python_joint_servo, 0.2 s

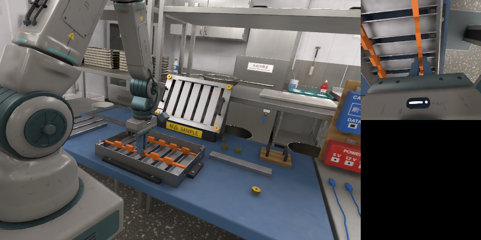R joints -7 23 3 137 -5 20 96, 398 58 877, 1 -1 -100, -99 -16 -1, 9. Torso joints 529. Base. Camera -63 -400 1221, 79 53 -32, 58 -81 11
arm.servo_j([-0.124, 0.399, 0.057, 2.386, -0.093, 0.347, 1.674])
arm.gripper.move(0.009)
torso.move(0.529)
base.move(0.000, 0.000, 0.000)

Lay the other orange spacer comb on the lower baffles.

arm.servo_j([-0.099, 0.406, 0.076, 2.380, -0.081, 0.349, 1.647])
arm.gripper.move(0.000)
